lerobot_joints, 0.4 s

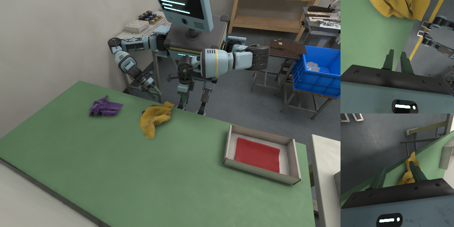R joints 123 66 -102 128 109 -46 -130, 407 -151 41, 0 66 -75, -1 75 66, 64. L joints 147 24 -104 102 112 -83 -12, 474 77 143, 0 1 -100, -100 -7 0, 20. Torso joints 338. Base. Camera 1107 305 751, -60 -31 -73, -41 91 -5
{"right_j1.pos": 123.1, "right_j2.pos": 65.7, "right_j3.pos": -102.0, "right_j4.pos": 127.5, "right_j5.pos": 109.2, "right_j6.pos": -46.0, "right_j7.pos": -130.2, "right_grip.pos": 58, "left_j1.pos": 147.5, "left_j2.pos": 24.1, "left_j3.pos": -104.0, "left_j4.pos": 102.5, "left_j5.pos": 112.2, "left_j6.pos": -82.9, "left_j7.pos": -11.8, "left_grip.pos": 18, "t1.pos": 338.0, "forward.pos": 0.0, "left.pos": 0.0, "turn_left.pos": 0.0}

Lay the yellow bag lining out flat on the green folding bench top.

{"right_j1.pos": 123.1, "right_j2.pos": 65.6, "right_j3.pos": -102.0, "right_j4.pos": 127.5, "right_j5.pos": 109.1, "right_j6.pos": -46.0, "right_j7.pos": -130.0, "right_grip.pos": 58, "left_j1.pos": 147.5, "left_j2.pos": 24.2, "left_j3.pos": -104.0, "left_j4.pos": 102.5, "left_j5.pos": 112.2, "left_j6.pos": -82.9, "left_j7.pos": -11.9, "left_grip.pos": 18, "t1.pos": 338.0, "forward.pos": -0.1, "left.pos": -61.5, "turn_left.pos": -0.1}
